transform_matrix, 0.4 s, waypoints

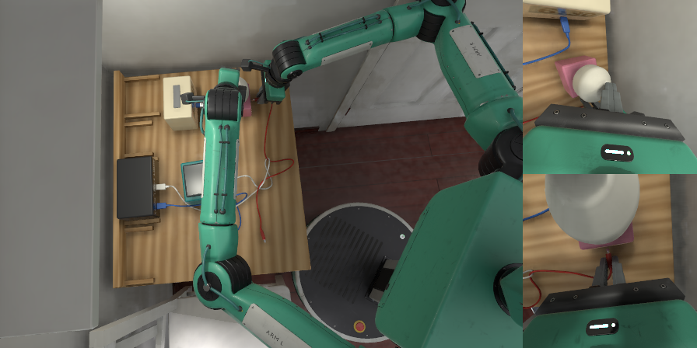R 640 -249 43, 27 20 -94, 59 -81 0, 10. L 708 -202 156, 35 -58 -74, 23 -71 66, 0. Base. Camera 415 134 977, 11 -19 -98, -87 -50 0
right matrix: 0.763 0.585 0.274 0.640 0.550 -0.811 0.202 -0.249 0.341 -0.003 -0.940 0.043; gripper: 0.010
left matrix: 0.908 0.228 0.350 0.708 0.401 -0.711 -0.577 -0.202 0.117 0.665 -0.738 0.156; gripper: 0.000
base: 0.000 0.000 0.000

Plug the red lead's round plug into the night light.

right matrix: 0.765 0.583 0.274 0.644 0.547 -0.813 0.201 -0.248 0.340 -0.004 -0.940 0.042; gripper: 0.000
left matrix: 0.909 0.232 0.347 0.709 0.401 -0.718 -0.569 -0.202 0.117 0.656 -0.746 0.145
